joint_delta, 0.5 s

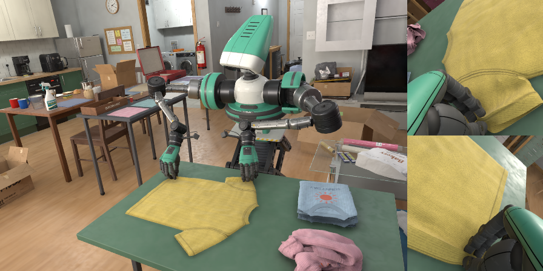R joints -48 113 39 129 42 -51 81, 482 -233 16, 0 1 -100, 100 0 0, 2, tips 16 37 125, 21 52 126, 4 54 126, -13 52 122, -28 54 110. L joints 98 37 -107 135 41 -98 121, 397 73 17, 0 0 -100, -94 -34 0, 3, tips 15 -36 125, 21 -54 126, 4 -54 126, -12 -54 122, -28 -55 110. Torso joints 166. Base. Camera 1429 481 628, -81 -47 -34, -47 88 -9

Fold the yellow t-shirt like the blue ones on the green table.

R497505501495502503500498t501525492i499488496m500492498r500496500l501495500 L498500497496497503498497t502475492i499515495m500509497r500508500l501506500 B500500500
